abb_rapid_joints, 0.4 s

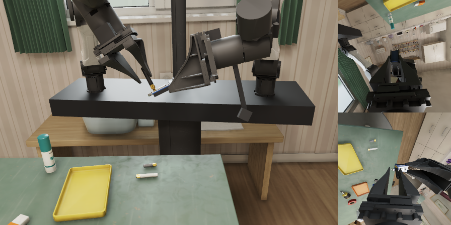R joints 26 41 39 79 65 23, 439 -16 235, 10 51 -85, -17 85 49, 24. L joints 14 14 107 6 23 -44, 452 53 213, 8 -97 -24, 99 4 16, 25. Camera 1003 135 410, -90 -16 -41, -16 99 -4
T_ROB_R: MoveAbsJ [26.4,41.4,39.4,78.8,65.5,22.7], vmax, fine, tool0;
T_ROB_R: g_MoveTo 24.5;
T_ROB_L: MoveAbsJ [14.0,13.9,107.4,5.7,23.0,-44.4], vmax, fine, tool0;
T_ROB_L: g_MoveTo 24.5;

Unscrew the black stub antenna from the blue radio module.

T_ROB_R: MoveAbsJ [24.0,30.2,61.1,69.2,64.3,70.3], vmax, fine, tool0;
T_ROB_R: g_MoveTo 24.4;
T_ROB_L: MoveAbsJ [14.4,13.9,107.4,5.7,23.0,-44.4], vmax, fine, tool0;
T_ROB_L: g_MoveTo 22.6;
